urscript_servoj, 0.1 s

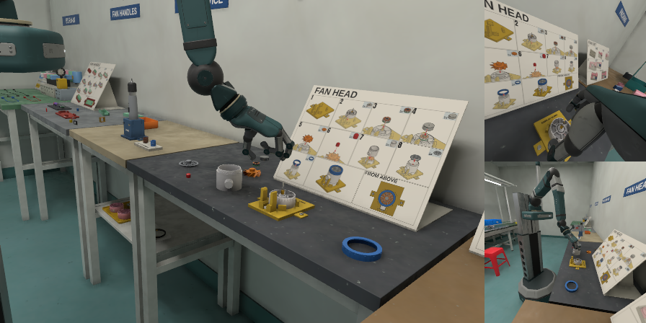R joints 11 56 114 -34 32, 604 -70 114, 24 28 -93, 82 -58 4, 39, tips 16 8 119, 16 81 114, 6 44 74. Torso joints 781. Base. Camera 321 -860 343, 26 93 -27, 97 -26 4
servoj([0.1836, 0.9846, 1.9881, -0.6005, 0.5511])
rq_move(152)
set_thumb([0.016, 0.008, 0.119])
set_index([0.016, 0.081, 0.114])
set_middle([0.006, 0.044, 0.074])
set_torso([0.781])
set_base([0.000, 0.000, 0.0000])

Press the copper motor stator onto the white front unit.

servoj([0.1070, 0.9768, 2.0853, -0.7204, 0.6346])
rq_move(185)
set_thumb([0.017, 0.019, 0.107])
set_index([0.016, 0.075, 0.108])
set_middle([0.006, 0.043, 0.074])
set_base([0.000, 0.000, -0.0001])
